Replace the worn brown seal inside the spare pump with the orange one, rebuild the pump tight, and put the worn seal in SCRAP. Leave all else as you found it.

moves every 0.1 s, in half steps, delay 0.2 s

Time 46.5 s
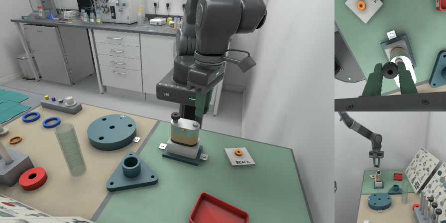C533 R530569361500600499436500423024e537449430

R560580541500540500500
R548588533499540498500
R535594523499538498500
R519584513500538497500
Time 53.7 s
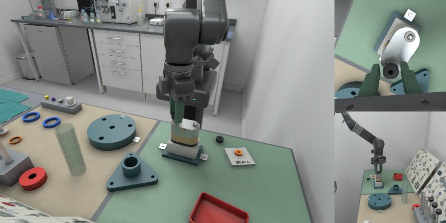C533 R510574361501600500506500400033e528451425

R501500502500612500500
R500498503500612500500
R500498503501612502500
R500498503501612502500
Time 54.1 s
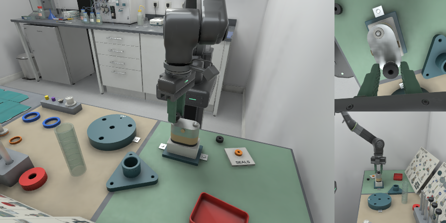C533 R510574361501600500430500429033e528451425

R501500502498612501500
R498498501498612501500
R500498503500612500500
R500500503500612500500
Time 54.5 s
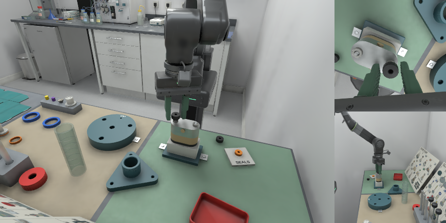C533 R510574361500600500400500504033e528451425

R500500503500612500500
R500498503500612500500
R498498501498612501500
R500498500498612501500
